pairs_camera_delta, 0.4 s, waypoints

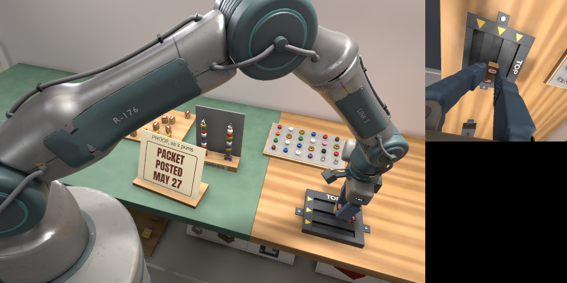R 338 166 778, 2 67 74, 31 -71 63, 19. Base. Camera 686, 2 -76 -65

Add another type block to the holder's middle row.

position x=+3 y=+8 z=+7 rotation rx=+1.4 ry=+0.2 rz=-0.3 grip=-3 | base forward=+0 left=+0 turn_left=+0.0
